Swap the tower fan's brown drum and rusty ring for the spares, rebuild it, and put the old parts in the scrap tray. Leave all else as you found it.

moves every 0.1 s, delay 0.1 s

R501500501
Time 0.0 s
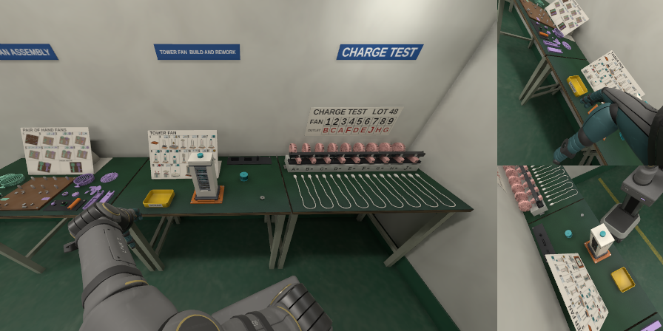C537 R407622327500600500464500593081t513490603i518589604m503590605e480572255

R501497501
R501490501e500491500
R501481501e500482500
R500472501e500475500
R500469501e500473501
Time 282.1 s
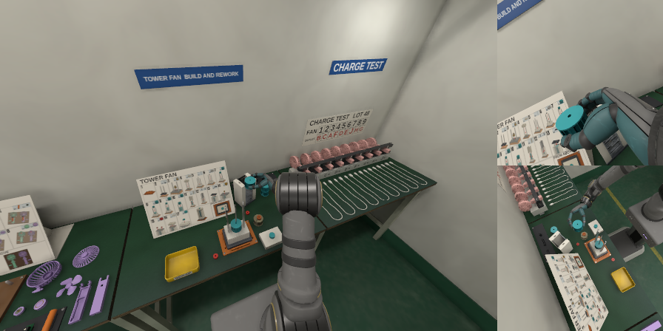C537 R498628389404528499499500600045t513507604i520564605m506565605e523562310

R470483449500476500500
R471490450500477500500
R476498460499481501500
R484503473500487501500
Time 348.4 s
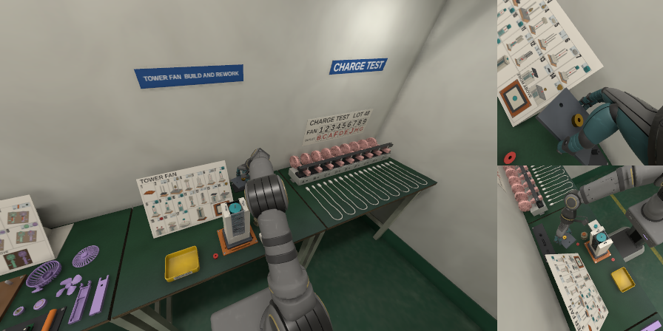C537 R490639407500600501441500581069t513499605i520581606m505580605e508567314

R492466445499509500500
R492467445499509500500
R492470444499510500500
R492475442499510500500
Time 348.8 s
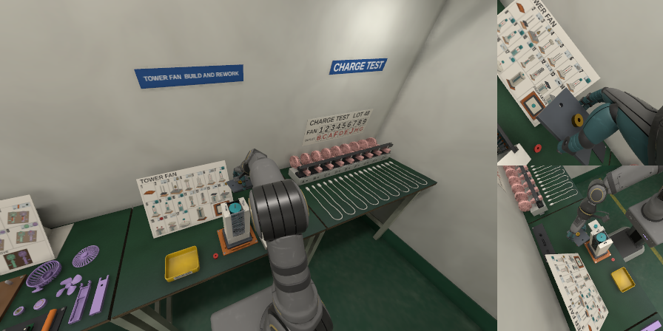C537 R487629391500600501450499586069t513499605i520581606m505580605e510557298

R492485441499510500500
R492494443499510500500
R493502455499508500500
R494507469500505499500
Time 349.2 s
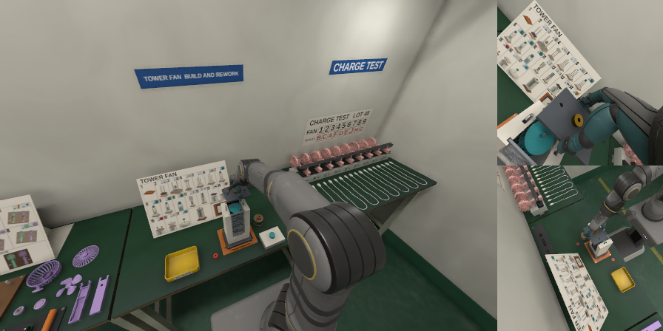C537 R484624369499600500462500592069t513499605i520581606m505580605e526551278

R497507483
R498505492500501500500
hold
R500501500499500500500
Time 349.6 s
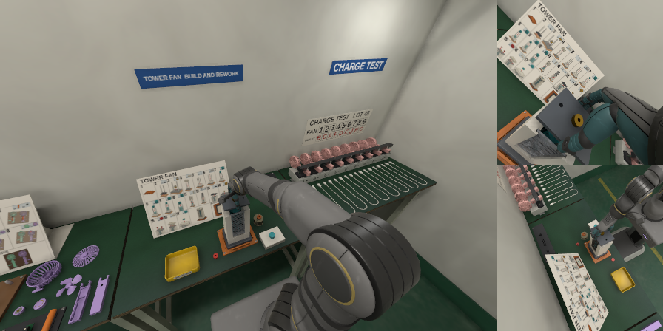C537 R484626364500600500464500593069t513499605i520581606m505580605e529551276

hold
R500500501
hold
hold
R500501499502501497500
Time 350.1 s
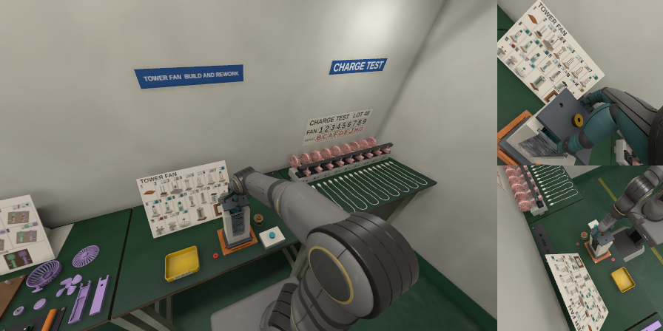C537 R483627364500600499464501593069t513499605i520581606m505580605e529551276

R500503498503501494500
R500505497503501494500
R500506498502500496500
R500508499
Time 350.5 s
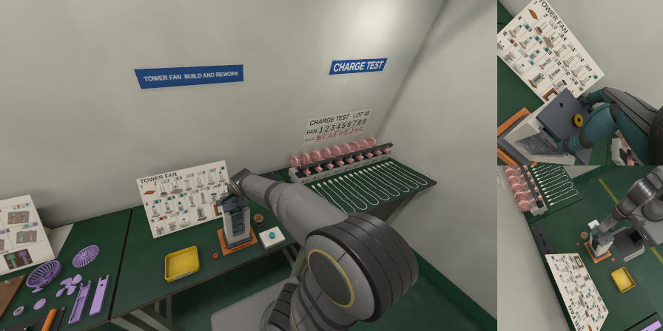C537 R484628363506600502465500594069t513499605i520581606m505580605e528551276

R500509500
R500510501
R500512501
R501514501
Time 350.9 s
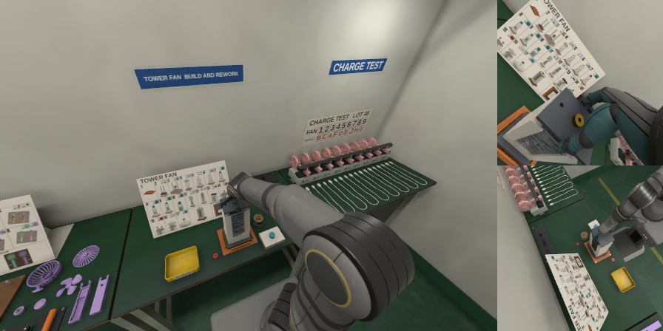C537 R483629364506600504464499593069t512499605i520581606m505580605e527551276

R501514501
R501512501
R501511501
hold
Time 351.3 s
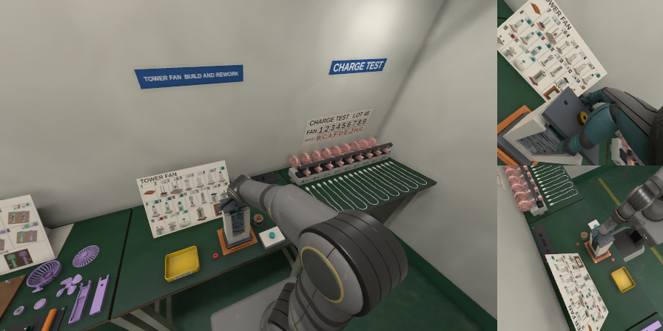C537 R483632364506600504464499593067t512501605i520582606m505579605e526551277

Rt502518500i500491501
R501507500
hold
hold
R501503500
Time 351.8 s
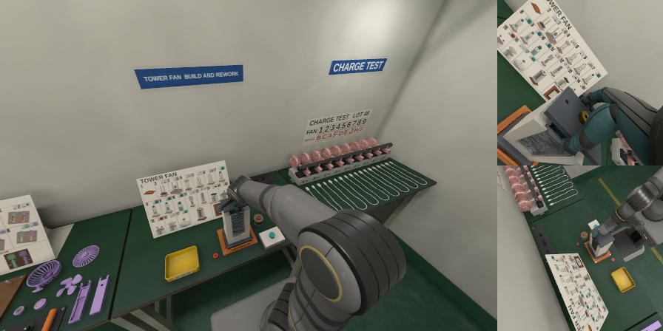C537 R483632364506600504464499593065t512503604i520581606m505579605e526551277

R501499501
R501496501
R501493501
R500491501
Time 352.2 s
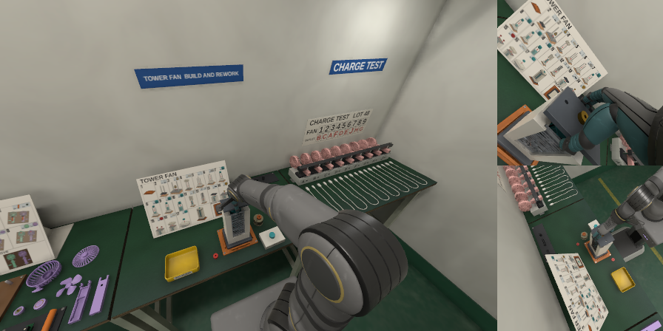C537 R483631363507600503464500593065t513503604i520581606m505580605e526551277

R500491501
R500493501
hold
hold
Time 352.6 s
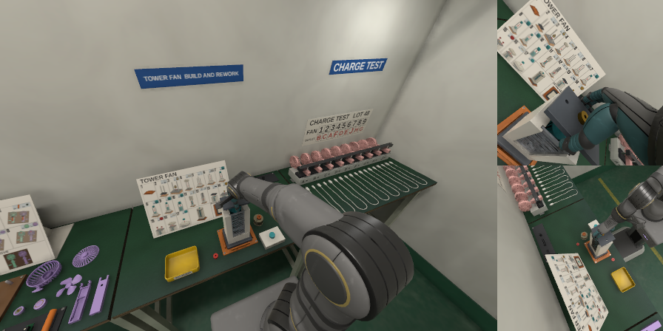C537 R483629364507600503464500593065t513503604i520581606m506580605e527551276

R500499501
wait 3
R502493506500499500500
R503488513500498500500
R505488529499495501500
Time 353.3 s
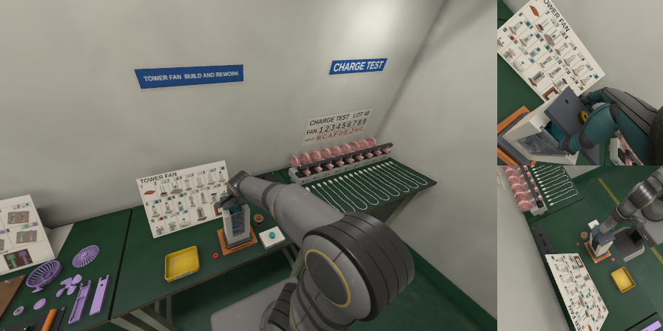C537 R484628364507600503464500593065t513503604i520581606m506580605e527551276

R507493544499493501500
R509503556499491502500
R510513561500490502500
R511524561500489502500
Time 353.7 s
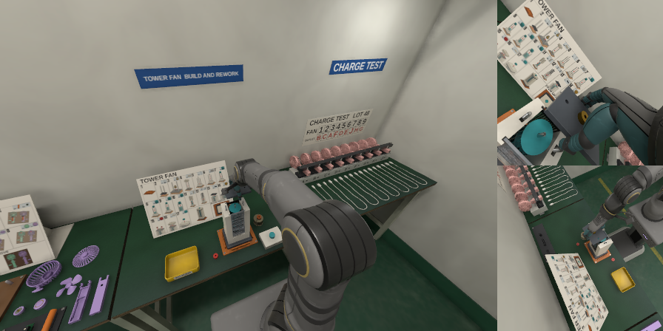C537 R485625376505600501458501591065t513503604i520581606m506580605e519552283

R511531559500490502500
R511536557500490503500
R510538555500491503500
R510539554500491503500
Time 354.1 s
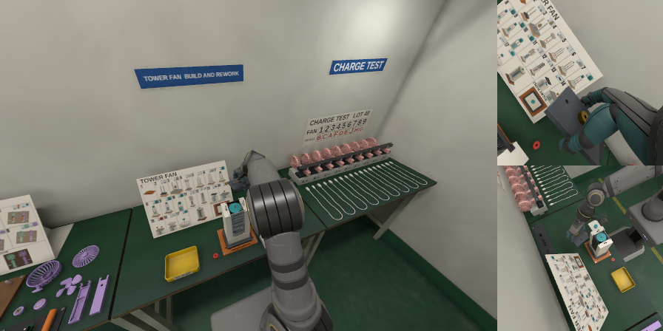C537 R489636399503600501445501584065t513503604i520581606m506580605e508563308

R510540553499491502500
R510543548499491502500
R508548541500493502500
R505555526500496502500
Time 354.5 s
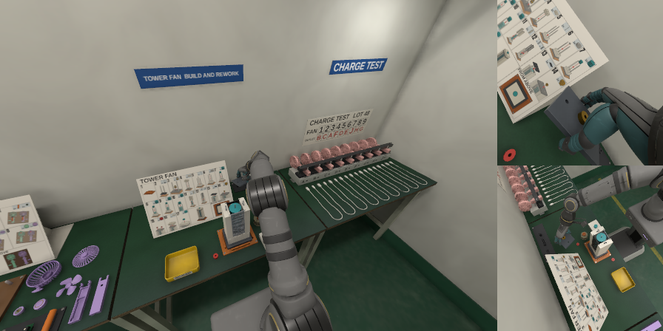C537 R492651417501600499436501577065t513503604i520581606m506580605e510580327

R503561513
R502564504
R501564501501500500500
R501557500e502531512
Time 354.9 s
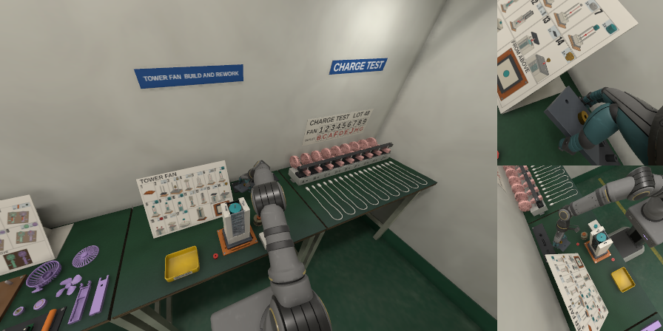C537 R493672422500600499435501576065t513503604i520581606m506580605e512593334

R501547499
R500533499
R500522499
R500515500
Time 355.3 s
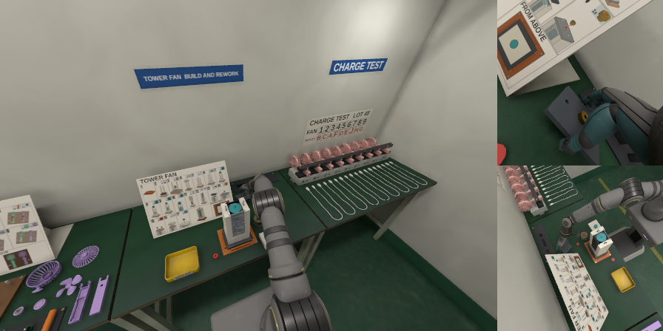C537 R493687422500600500434500575065t513503604i520581606m506580605e513601336

R500512500
R500508500
hold
hold
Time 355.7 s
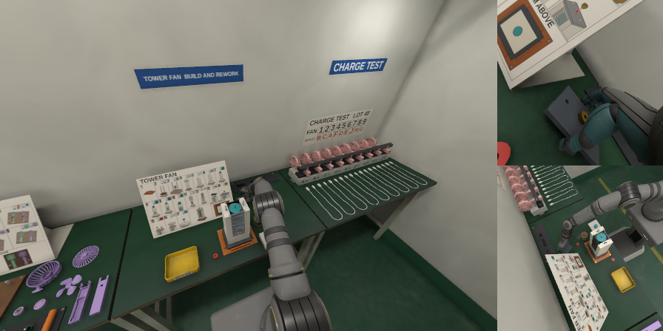C537 R493691422500600500434500576065t513503604i520581606m506579605e513604337

hold
Rt500508501i500496501m500493500
Rt500501500i500499500m500500501
Rt500499500i500501500m500501500
Rt500499500i500502500m500502500
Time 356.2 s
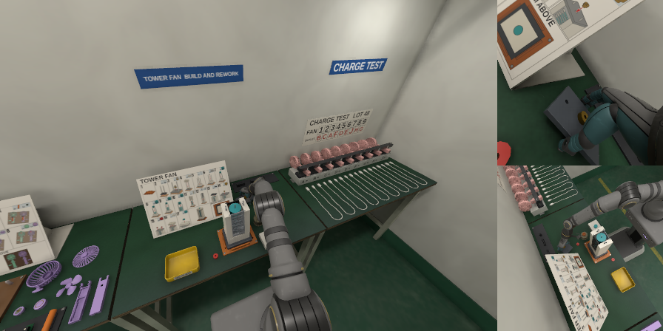C537 R493691422500600500434500576068t513500604i520582606m506580606e513604337

Ri500502500m500503500
Rt500499500i500502500m500503500
Rt500490499i500503499m500510500
Rt500488498i500503499m500511500
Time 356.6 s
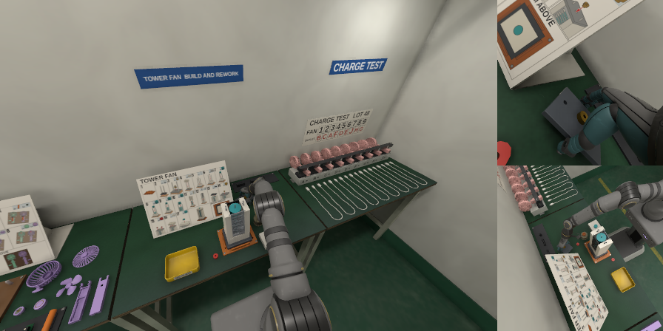C537 R493691422500600500435500576072t513499604i520585606m506582605e513604337

Rt500491498i500503499m500510499
Rt500498500m499506499
hold
Rm500499500
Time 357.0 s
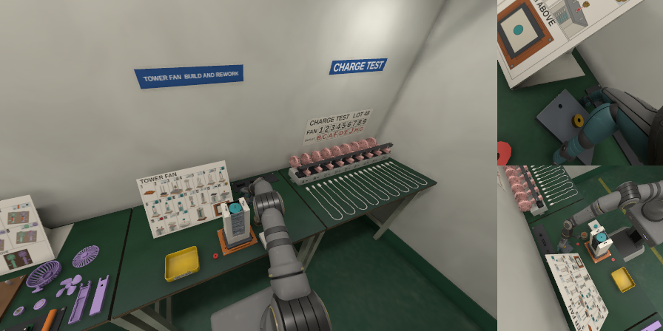C537 R493692422500600500435500576081t513488603i520588605m505594605e513604337

Rm500496501
hold
Rm500497501
Rm500497500
hold
Rm500497500
hold
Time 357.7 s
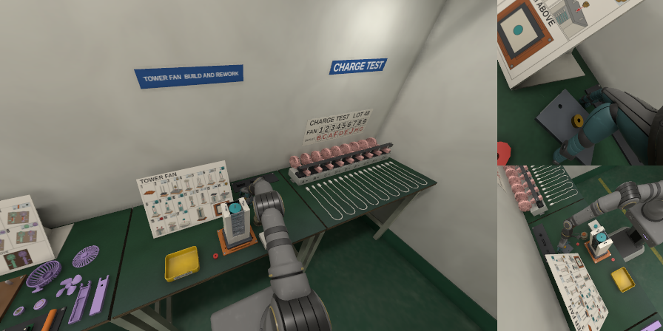C537 R493692422500600500435500576081t513489603i520589604m506589606e513604337

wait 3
Rm501499501
hold
hold
R500500499
hold
Rm500499500
hold
hold
R501501500
R501502499
hold
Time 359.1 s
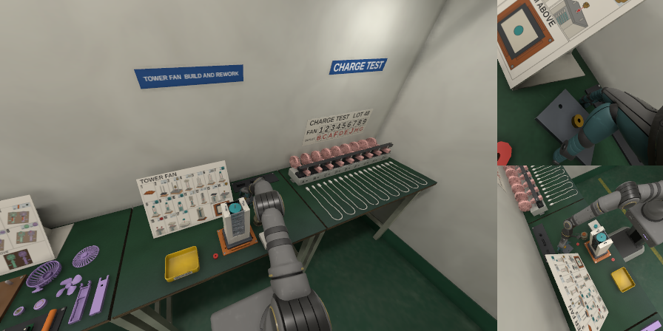C537 R493692422500600500434500576081t513489603i520589604m506589605e513604337

R501502499499501500500
Rm500499500
hold
R500502500
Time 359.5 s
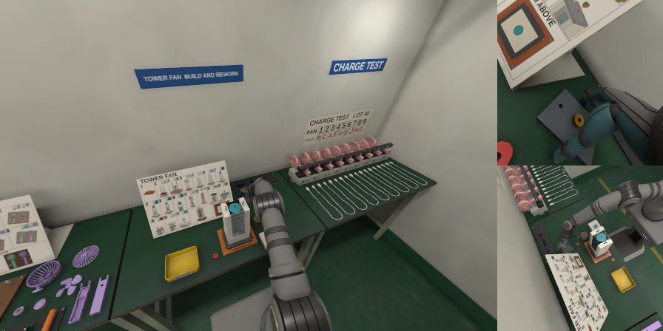C537 R493692422500600500435500576081t513489603i520589604m506590605e513604337

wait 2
Rt500508502i500497501m500496501
Rt500510502i500495501m500494501
Rt500509501
Ri500496500
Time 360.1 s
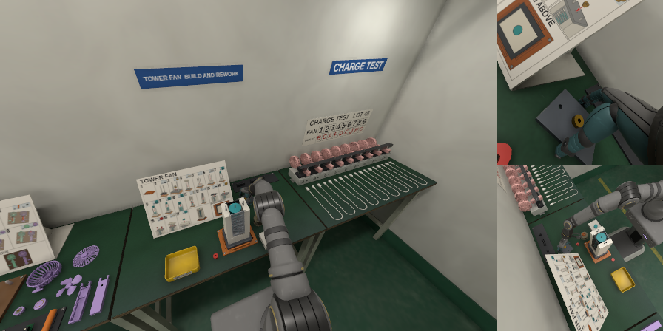C537 R493692422500600500435500576078t513496605i520585606m506589605e513604337

Rt500498500i500496500m500494501
Ri500495500
Rt500505501i500499501m500497501
Rt500515501i499496501m500493501
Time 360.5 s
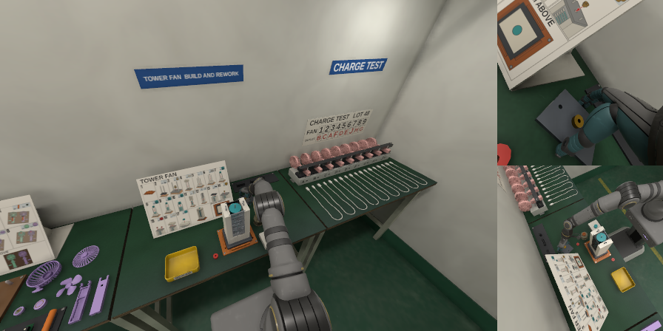C537 R493692422500600500435500576076t513495605i520581605m506588605e513604337

Rt500522500i499492501m500489501
Rt501521500i499488501m499486501
R501500499i499486502m499490501
R501491499i499484501m500490500
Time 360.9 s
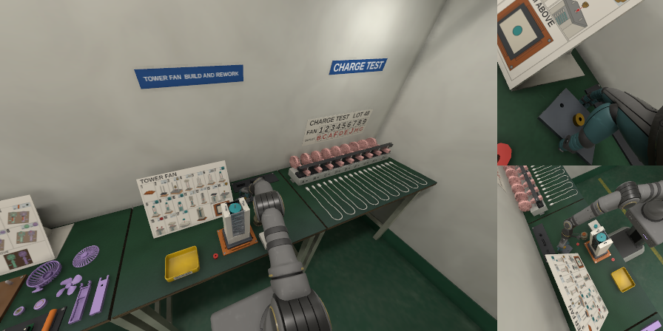C537 R493692422500600500435500576069t512502605i520583605m506584605e513604337

R501477499t502518499
R500458500t501519499m500492500
R500443501
R500435500t501522499i499487501m500495500
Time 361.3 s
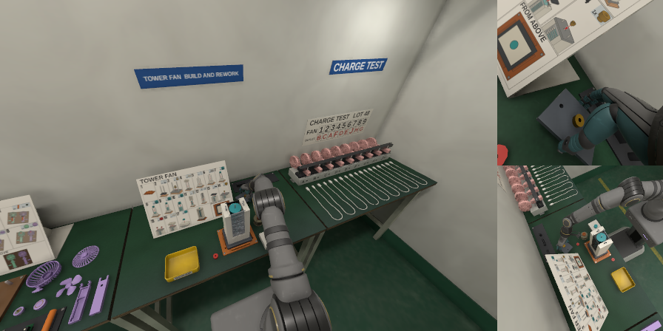C537 R493683422500600500435500576069t512500605i520581605m506582605e513599336

R500432500
R500432498
R498435494e493469481
R495443482500504500500
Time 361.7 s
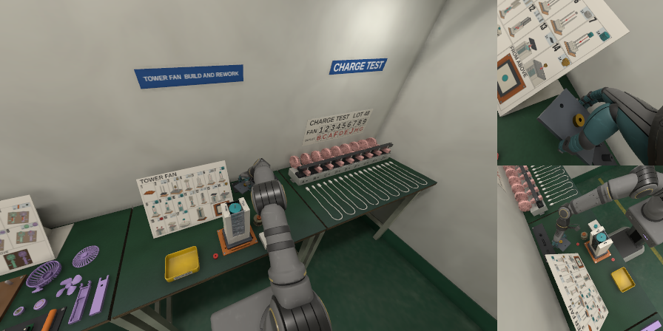C537 R493657421500600500435500576069t512501605i520581605m506583605e511584329

R489451469500507500500t502521500m499494501
R484459457500510500500
R482463449500512500500
R481466444499513500500
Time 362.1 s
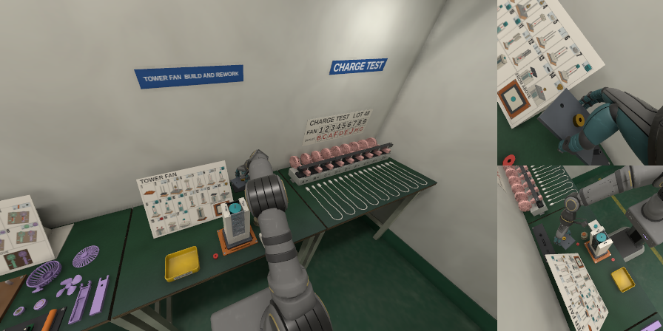C537 R489643411500600500442500581069t512501605i520581605m505583606e508572319

R480467442499513500500
R480469442499513500500
R480473444499512500500
R483479453499510500500
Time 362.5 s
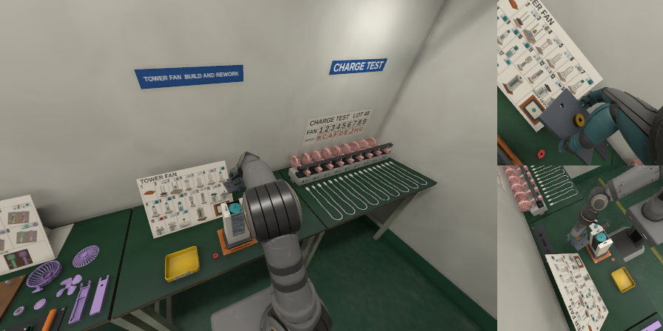C537 R481630388500600500457500590069t512501605i520581605m505583606e509556294

R487486464499508499500
R492492479499505499500
R496496490
R499499497500501500500
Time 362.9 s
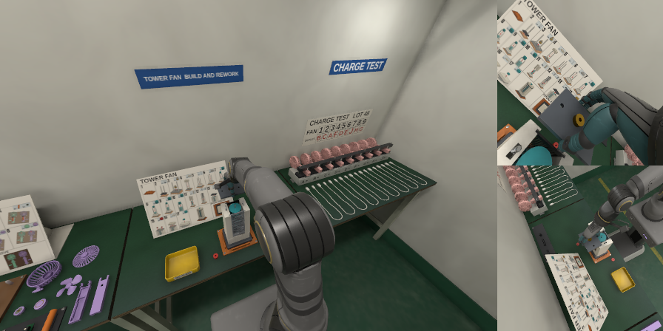C537 R478627379500600500464500593069t512501605i520581605m505583606e513553286

R500500499
R500500500500500500500
hold
hold
R504499490501501498500
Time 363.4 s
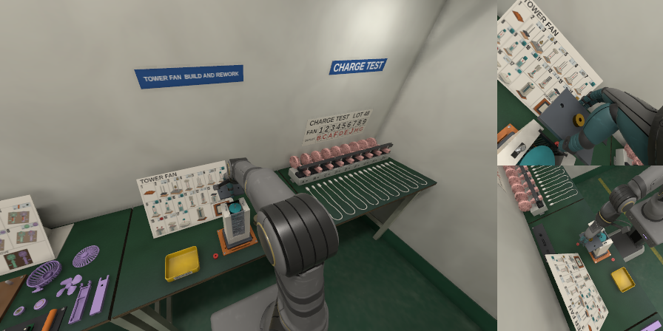C537 R478627378500600500464500593069t512501605i520581605m505583606e513553285

R507499480502501497500
R510500471503501497500
R511501470503501497500
R510502472
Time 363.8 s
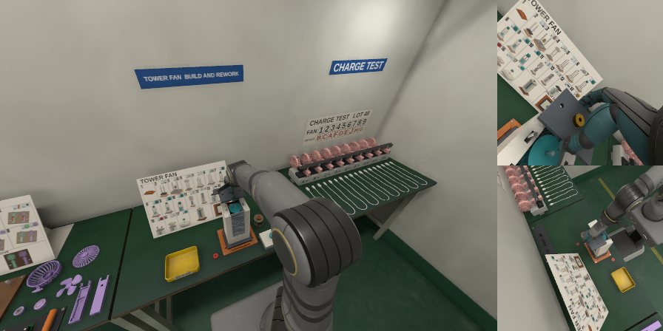C537 R480627372503600502465499594069t512501605i520581605m505583606e524551281

R509502476e533502489
R507501484
R504501491500500499500
hold
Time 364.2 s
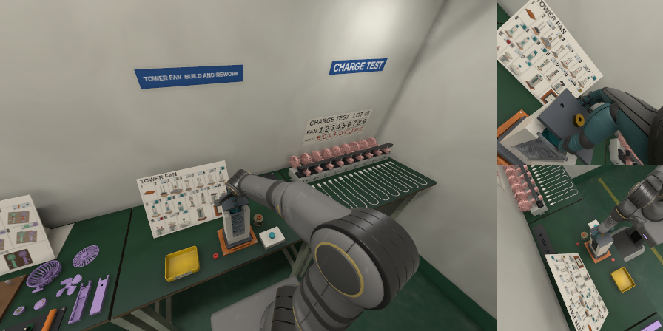C537 R483627364504600504466498594069t512501605i520581605m505583606e533552277

hold
hold
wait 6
R500502501
R501503501
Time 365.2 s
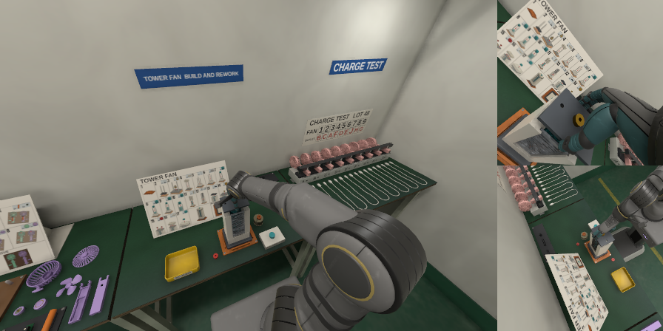C537 R483627363505600504466498594069t512501605i520581605m505583606e533552277

R501505501
R501505501
R500504501
R500503501
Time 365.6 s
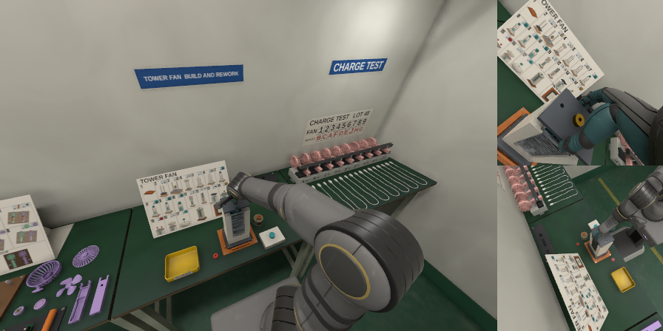C537 R483629363505600504466498594069t512501605i520581605m505583606e532552278

R500502500
R500502500
hold
R501501501
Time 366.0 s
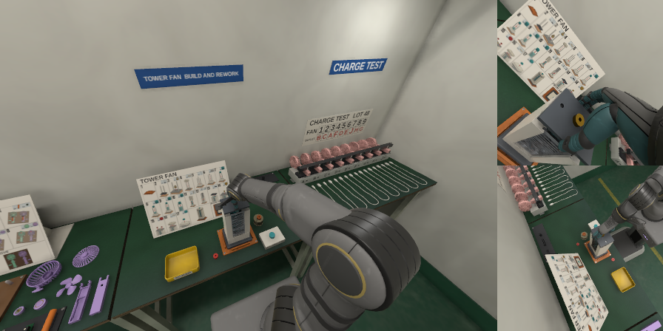C537 R483630363505600504466498594069t512501605i520581605m505583606e531551278

hold
hold
Ri499485502m501494500
hold
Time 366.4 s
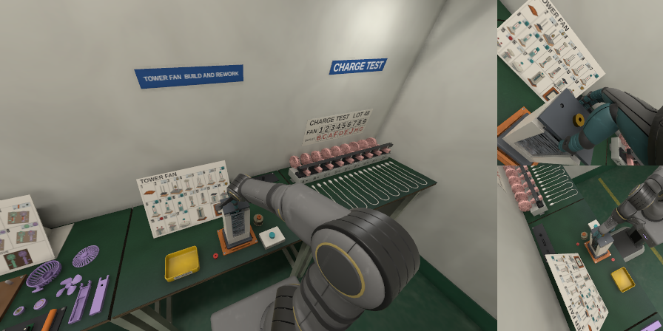C537 R483630363505600504466498594069t512501605i520582605m505583606e531551278

hold
R500501500500500501500
R500502500
R500502500
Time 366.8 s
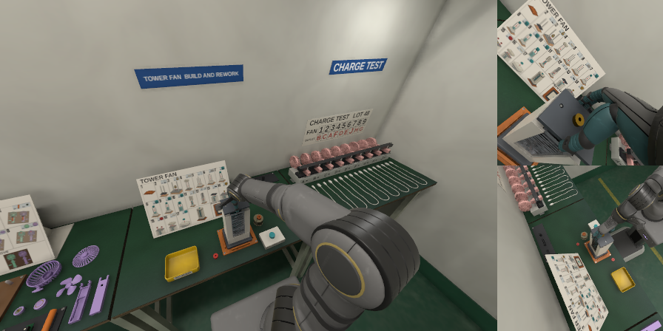C537 R483630363505600504466498594069t512501605i520582606m506583606e531551278

R500502500
hold
R501502500
hold
